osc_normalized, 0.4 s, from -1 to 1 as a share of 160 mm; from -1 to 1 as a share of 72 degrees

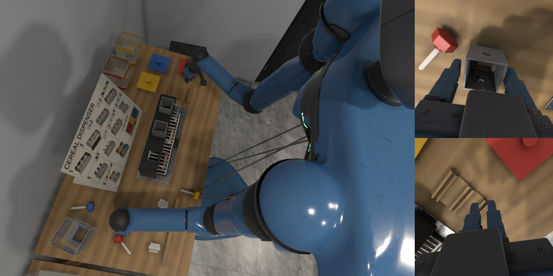R 462 -382 90, 16 -7 -98, -39 -92 0, 14. L 382 350 63, 0 0 -100, 23 -97 0, 70. Base. Camera 249 336 1179, -1 -39 -92, -90 -40 18

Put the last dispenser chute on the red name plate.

[0.000, 0.000, 0.000, 0.000, 0.000, 0.000, 0.70, -0.005, 0.000, -0.024, 0.000, 0.000, 0.000, 0.36, 0.000, 0.000, 0.000]
